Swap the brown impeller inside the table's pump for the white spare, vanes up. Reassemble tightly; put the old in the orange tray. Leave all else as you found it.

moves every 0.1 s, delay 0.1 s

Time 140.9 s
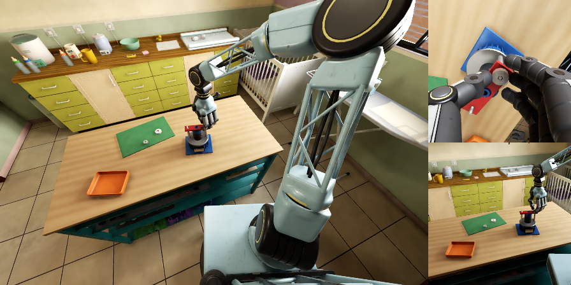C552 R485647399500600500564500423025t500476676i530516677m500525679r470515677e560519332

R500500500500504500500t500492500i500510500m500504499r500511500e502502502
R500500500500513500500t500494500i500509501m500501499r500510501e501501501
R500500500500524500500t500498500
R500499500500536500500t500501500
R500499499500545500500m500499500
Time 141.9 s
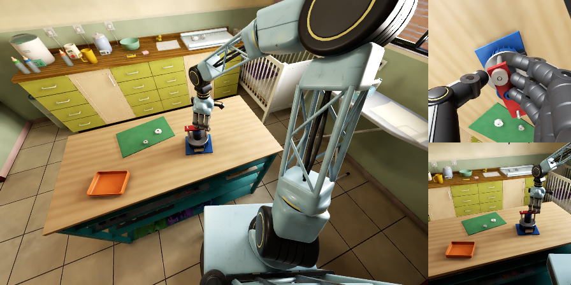C552 R486647398500600500459500409034t500470676i530527678m500527678r470527678e550515325

R500500500500547500500
R500500500500546500500
R500500500500546500500
R501500499500547500500
R501500500500547500500
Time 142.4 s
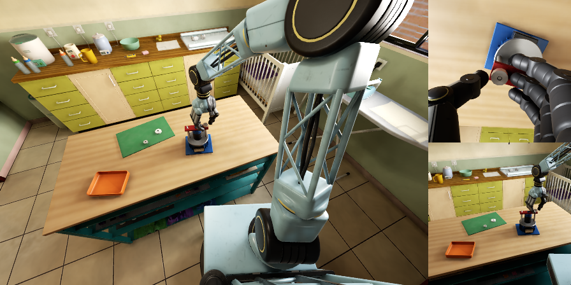C552 R486647398500600500404500470034t500471676i530527678m500527678r470527678e543513321

R500500500500546500500
R500499500500546500500
R500500499500546500500
R500500499500547500500
R500500500500547500500
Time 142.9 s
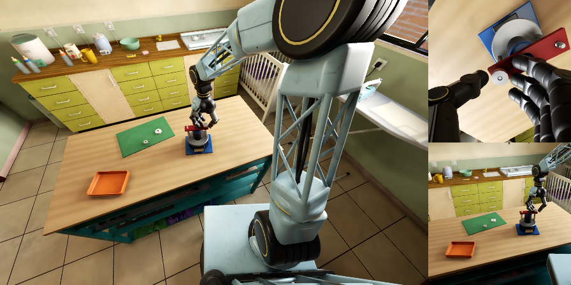C552 R486647398500600500414500552034t500471676i530527678m500527678r470527678e537512318

R500500500500546500500
R500500500500546500500
R500500499500547500500
R500499500501547500500
R500499500501546500500
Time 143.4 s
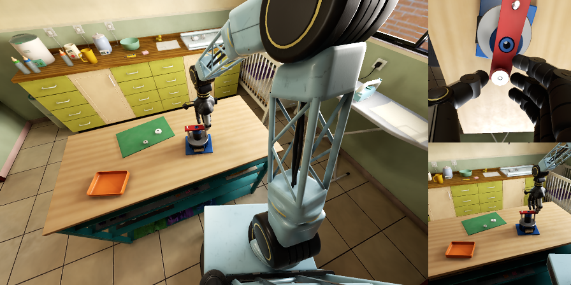C552 R486647398500600499482500598034t500471676i530527678m500527678r470527678e532511315

R500500500500546500500
R500500500500547500500
R500500500500547500500
R500500500500546500500
R500500500500546500500
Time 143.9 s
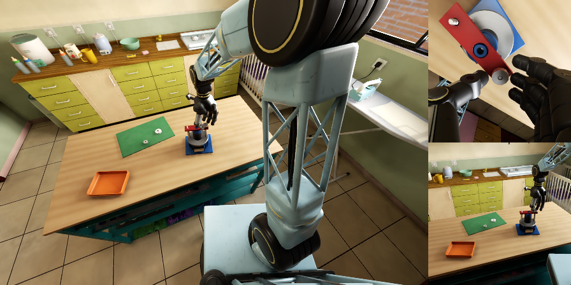C552 R485647398500600500562500579034t500471676i530527678m500527678r470527678e527511313

R500500500500546500500
R500500500500547500500
R500500500500547500500
R500500501500546500500
R500500500500546500500
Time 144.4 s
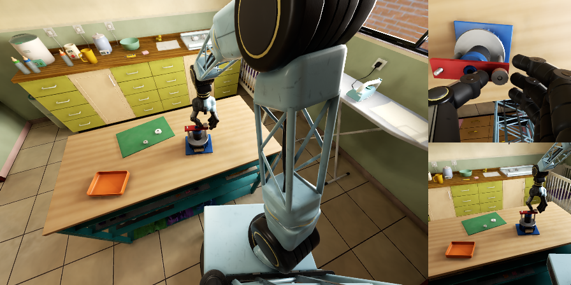C552 R485647398500600500600500506034t500471676i530527678m500527678r470527678e522511311

R500500500500547500500
R500500500500547500500
R500500500500546500500
R500500500500545500500i500499500m500499500r500499500
R500500500500538500500t500504500i500496500m500495500r500495500
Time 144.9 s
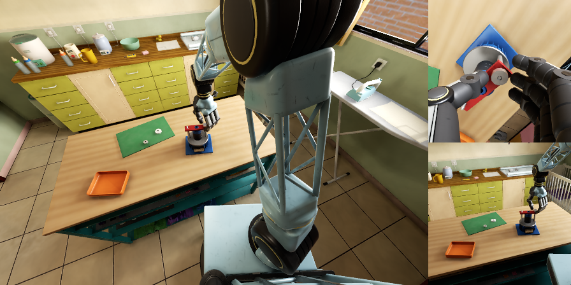C552 R485647398500600500571500430034t500471676i530527678m500527678r470527678e517512309

R500500500500528500500i500495500m500495500
R501500500500515500500t500505500i500495500m500495500r500495500
R500500500500506499500t500504500i500496500m500496500r500496500
Rt500501500i500500499m500499500r500499500
R500500500t500505498i500499499m500497499r500498499
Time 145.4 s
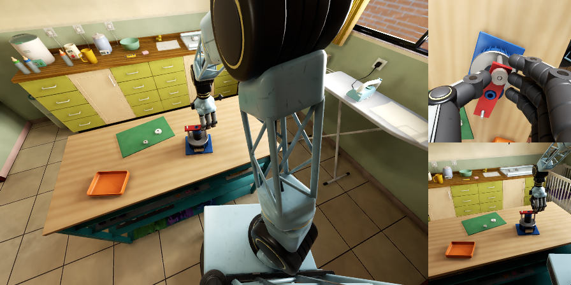C552 R485647398500600500542500409024t500475676i530521678m500523679r470521678e514512307

R500500500500498500500t500509496i500497498m500494497r500496498
R500500500500492500500t500510496i500496499m500493497r500496498
R500500500500483500500t500510497i500495500m500492498r500495499
R501499500500470500500i500497500
R501499499500460500500m500491498
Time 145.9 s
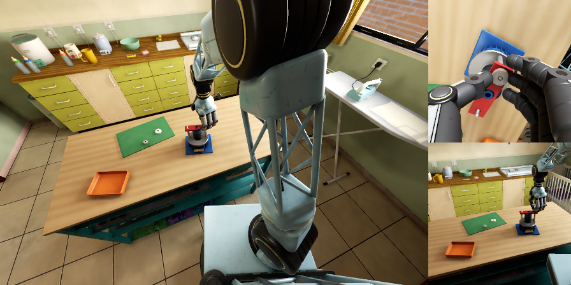C552 R485647399500600500557500418022t500478675i530517677m500523678r470516676e514512308

R501500499500455500500t500509497i500498499m500490497
R500500499500453500500r500499500
R501500500500453500500i500499500
R501500500500453500500t500508498
R501500500500453500500
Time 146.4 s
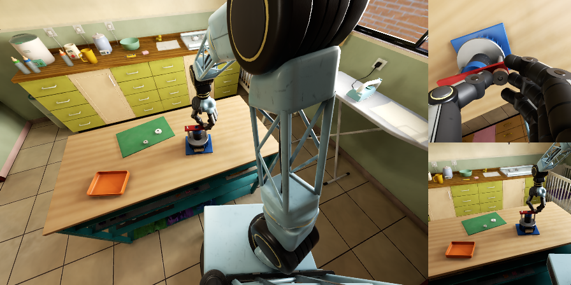C552 R485647398500600500599500486021t500478675i530515676m500522678r470514676e519511310

R501500500500453500500t500507498i500501500m500491497r500501500
R501500500500453500500t500506498m500492498
R501500500500453500500t500504499i500502501m500494499r500502501
R501500500500454500500m500493498
R501500500500454500500
